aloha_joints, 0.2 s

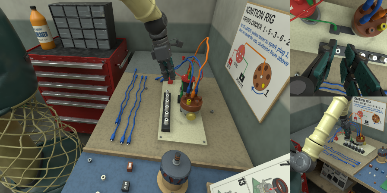R joints 141 23 13 101 -59 -39 71, 818 -336 175, 26 -16 -95, -55 -84 -1, 19. Torso joints 657. Base. Camera 506 -868 520, 27 74 -61, 94 -35 -1
[2.458, 0.399, 0.222, 1.758, -1.025, -0.685, 1.247, 0.17, 0.657, 0.000, 0.000, 0.000]

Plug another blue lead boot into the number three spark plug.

[2.372, 0.402, 0.344, 1.656, -0.858, -0.845, 1.209, 0.22, 0.657, 0.000, 0.000, 0.000]
